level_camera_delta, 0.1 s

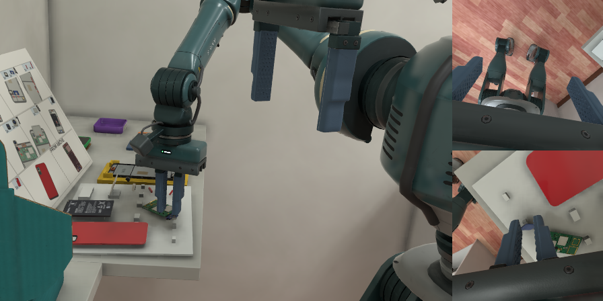R -71 363 771, 0 100 0, -96 0 26, 17. L 73 99 468, 0 100 0, -44 0 90, 110. Camera 421, 2 31 95, 100 -8 0

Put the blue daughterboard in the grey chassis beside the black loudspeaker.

R498500543500545500496 L500500500
